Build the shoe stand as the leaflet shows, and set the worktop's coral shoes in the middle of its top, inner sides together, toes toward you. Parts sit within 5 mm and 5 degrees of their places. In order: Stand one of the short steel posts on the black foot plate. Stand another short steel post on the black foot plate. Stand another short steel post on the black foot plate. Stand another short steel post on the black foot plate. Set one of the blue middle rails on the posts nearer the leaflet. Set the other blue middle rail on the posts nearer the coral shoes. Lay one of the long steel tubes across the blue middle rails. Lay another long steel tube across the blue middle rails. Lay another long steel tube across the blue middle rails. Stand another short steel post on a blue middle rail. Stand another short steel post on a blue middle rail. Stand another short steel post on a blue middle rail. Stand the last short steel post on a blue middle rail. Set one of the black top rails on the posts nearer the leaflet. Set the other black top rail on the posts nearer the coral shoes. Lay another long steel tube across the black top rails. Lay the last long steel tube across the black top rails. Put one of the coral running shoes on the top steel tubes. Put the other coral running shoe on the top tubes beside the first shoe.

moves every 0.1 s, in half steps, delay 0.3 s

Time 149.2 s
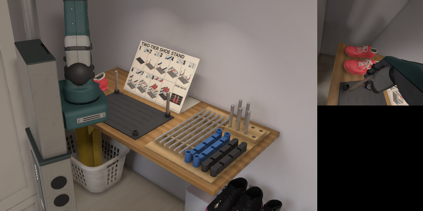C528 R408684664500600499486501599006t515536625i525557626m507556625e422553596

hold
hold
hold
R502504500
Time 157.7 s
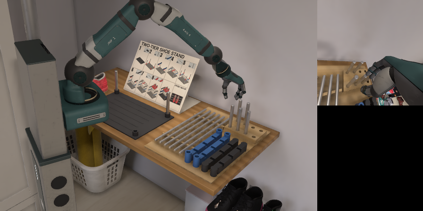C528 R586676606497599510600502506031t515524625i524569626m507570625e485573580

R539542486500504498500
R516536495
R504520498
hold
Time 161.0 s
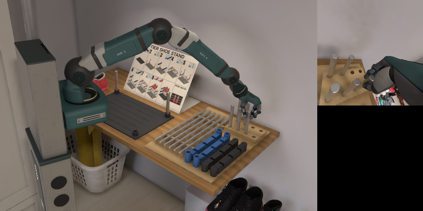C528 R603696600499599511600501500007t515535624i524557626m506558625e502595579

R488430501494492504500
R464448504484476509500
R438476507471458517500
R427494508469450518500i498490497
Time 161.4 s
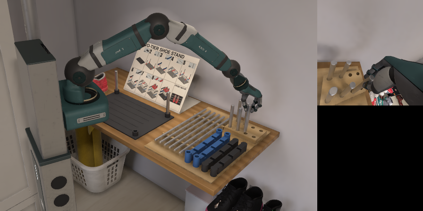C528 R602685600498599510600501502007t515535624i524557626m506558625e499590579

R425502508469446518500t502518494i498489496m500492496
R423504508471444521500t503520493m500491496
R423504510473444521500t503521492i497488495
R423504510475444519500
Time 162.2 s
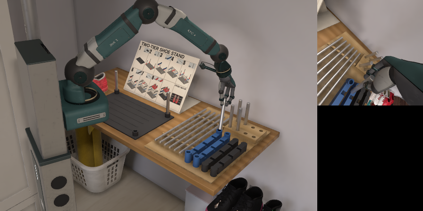C528 R572681601486592463571535561006t514536624i525556626m506558625e489577582

R422504506485440521500
R422504506487440521500
R424502504489440521500
R424502504491440522500
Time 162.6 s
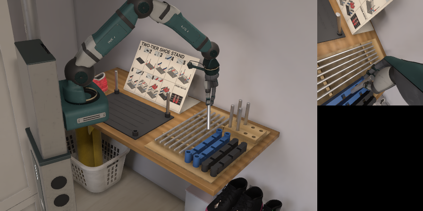C528 R556681601494584446533553579006t514536624i525556626m507558625e484572584

R424504502493440522500
R424504502493440524500
R424502500495440524500t505520492m499490495
R426502500497440524500
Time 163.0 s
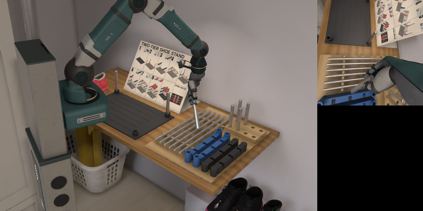C528 R539682602508580440487560579006t514536624i525556626m507559625e478568586

R426502500499442526500
R426500500499442526500
R428500498501442526500
R428502496503442526500
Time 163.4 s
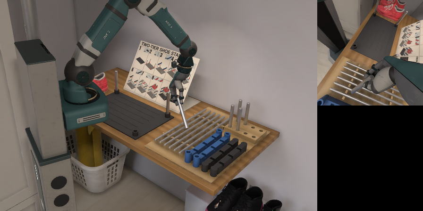C528 R523682603521580445444557561006t514536624i525556626m507558625e473564588

R430502496505442528500
R430500498504442530500
R432500499504444530500
R434500497506446530500
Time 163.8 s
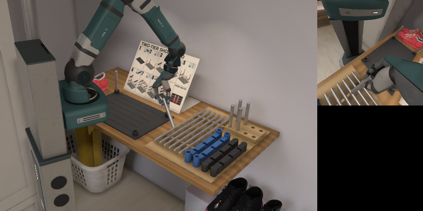C528 R508682603528586457414542529006t514536624i525556626m507558625e468562590

R434500497508446530500
R434500497508446532500
R436500497508448534500
R442504499508452532500
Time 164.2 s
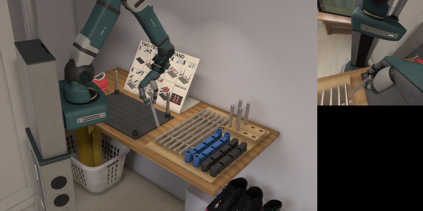C528 R492683603523593472403521490006t514536624i525556626m507558625e463560592

R452510500507458528500t506520493i497487495
R468520498505472520500
R484526497501486510500
R494518498
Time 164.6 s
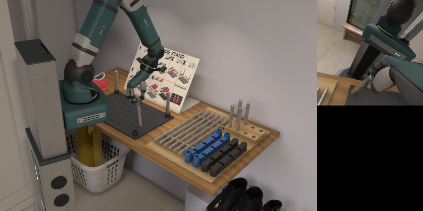C528 R478684604508598484411500454006t515536624i525556626m507558625e459559595

hold
R500500500500500500500
hold
hold
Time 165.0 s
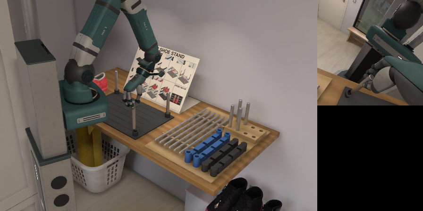C528 R474688604503599486416495446006t516536624i526556626m507558625e461562599

R504500496502502500500
R506504494
R506506494500504500500
R504506496
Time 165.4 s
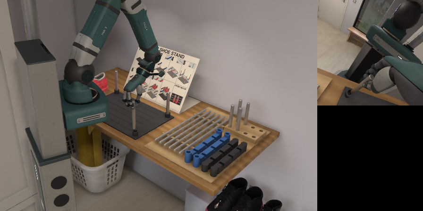C528 R474688604503599486416495446006t516536624i526556626m507558625e461562599

R502506498500502500500
R500510498
R500512500
R500512500i495486494
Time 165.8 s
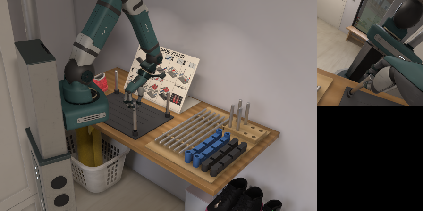C528 R476689603502599487415495447006t516536624i526556626m507558625e463562599

R500516498
R502520496500502500500
R502520496
R502518496500502500500
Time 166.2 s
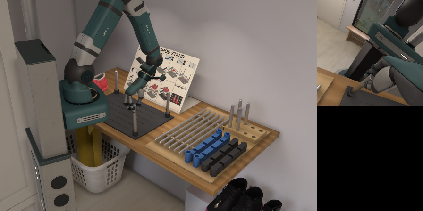C528 R476692603502599487415495448006t516536624i525556626m507558625e464564600

R500512498
hold
hold
R500500500
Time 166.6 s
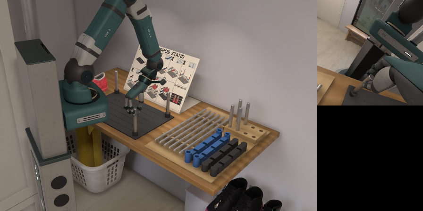C528 R476696602502599487414495449006t516536624i524556626m506558625e467566601

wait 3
R500500500
Rt503520492i497486494m499492496
hold
hold
Rt503519493i497487495
Rt502509498i498494498m500496499
Rt500499500i500501500m501500500
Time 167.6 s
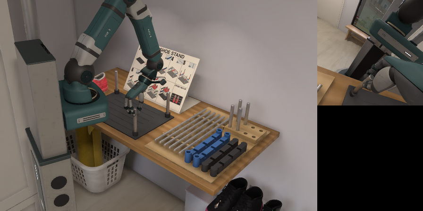C528 R476696602502599487414495449006t515536624i525556626m506558625e467566601

Rt500497500i500503500m500502500
Rt500496500i500504500m500505500
Rt500490500i500512500m500511500
Ri499511499m500510500
Rt500495499i499507499m500505500
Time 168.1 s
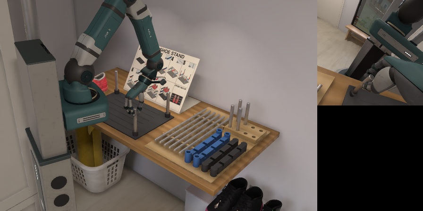C528 R476696602502599487414495449011t515533625i525559626m506559625e467566601

Rt500499500
hold
Ri500499500
R500486500
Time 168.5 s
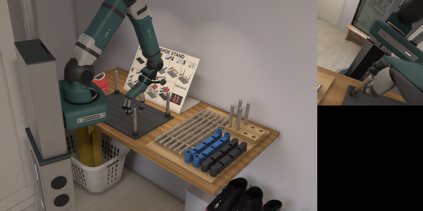C528 R476696602502599487414495449029t515525624i524569625m506569625e467566601

R500466500
R504446498500502500500
R512432495500506500500
R541444486500516500500
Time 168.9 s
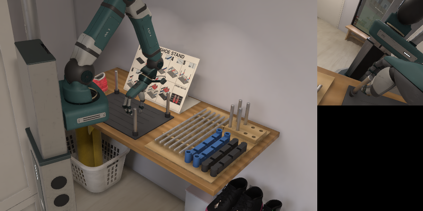C528 R476694602502599487414495449028t515525625i524568625m506569625e467566601

R576472472498530500500
R598496463496540498500
R602508461494542492500
R594514467489544485500
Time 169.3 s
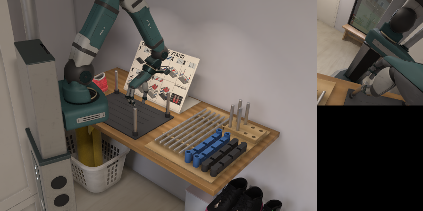C528 R482681599501599487410496457028t515525625i524568625m506569625e462560593

R588520470485546483500
R583524474483546481500
R583524474483546479500
R583524474481546479500
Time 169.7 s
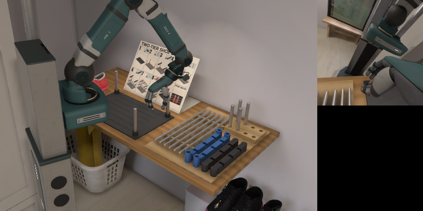C528 R504683590502598481401500488028t515525625i524568625m506569625e474565587

R584524472481546481500
R588526472483548481500
R588526472483546481500
R588528472483546483500
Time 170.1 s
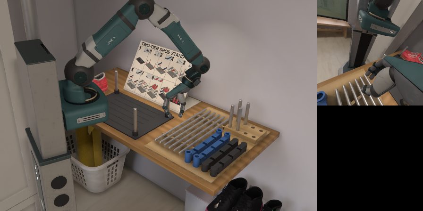C528 R522688583506594466404514522028t515525625i524568625m506569625e485573583

R586534472485546483500
R571548478487536485500
R547560486493524490500
R522560495496512494500
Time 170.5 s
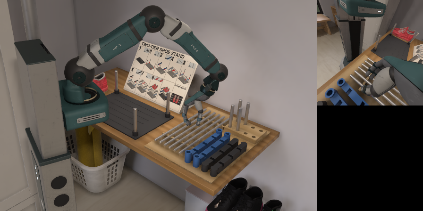C528 R541694576503588452420530551028t515525625i524568625m506569625e495584579

R508548500
R502530502500500498500
R500514502
hold
